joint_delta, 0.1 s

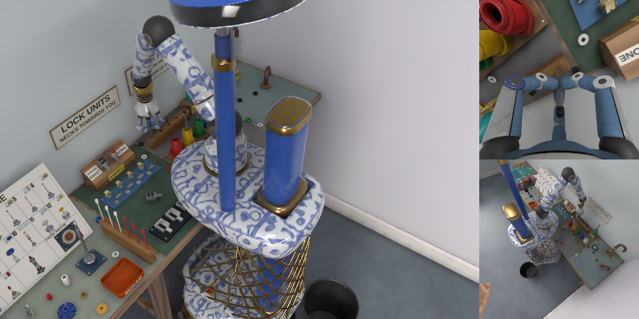R joints 0 40 -10 113 13 28 -46, 480 -57 102, 0 0 -100, 88 47 0, 4, tips 0 -10 132, 9 5 132, -9 5 132. Torso joints 585. Base. Camera -625 876 1376, 40 -56 -72, -81 -58 0

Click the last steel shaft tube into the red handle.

R487452479513504540476496t500506496i492496494m509495494 B500500500
